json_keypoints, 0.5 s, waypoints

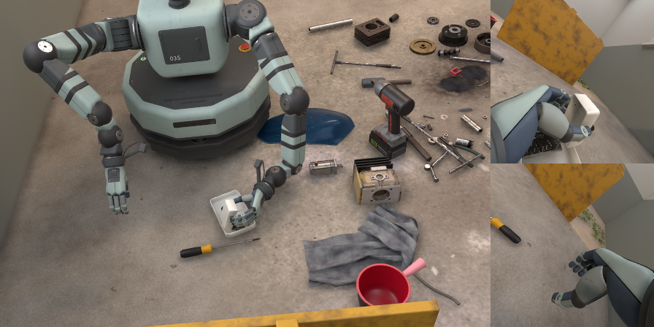R 543 -203 174, 6 0 -100, 100 0 6, 53, tips 13 6 104, 17 72 105, 3 72 105, -11 72 102. L 540 97 83, 24 -97 -1, -97 -24 -2, 43, tips 13 -11 105, 18 -67 105, 3 -67 105, -10 -67 102. Camera 1550 200 1323, -70 -3 -72, 5 99 -9
{"right": {"points": [535.1, -202.8, 293.4, 506.3, -202.9, 171.3, 579.0, -203.0, 175.9], "thumb": [12.5, 6.3, 104.0], "index": [17.3, 71.6, 104.7], "middle": [3.0, 71.7, 105.2], "ring": [-10.6, 72.1, 101.9]}, "left": {"points": [511.4, 213.4, 84.3, 509.5, 89.4, 82.4, 570.7, 104.4, 83.5], "thumb": [12.8, -11.2, 104.5], "index": [17.7, -66.7, 105.2], "middle": [3.0, -66.9, 105.2], "ring": [-10.3, -67.2, 102.1]}}

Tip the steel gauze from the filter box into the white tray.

{"right": {"points": [535.1, -202.9, 293.3, 506.3, -202.9, 171.2, 579.0, -203.1, 175.8], "thumb": [12.4, 6.0, 104.0], "index": [17.8, 71.2, 104.6], "middle": [3.0, 71.8, 105.2]}, "left": {"points": [511.8, 208.9, 106.9, 516.9, 86.6, 105.0, 564.0, 98.1, 105.8], "thumb": [13.3, -28.6, 102.1], "index": [17.5, -56.7, 104.1], "middle": [3.2, -60.8, 104.1], "ring": [-10.2, -65.0, 101.4]}}
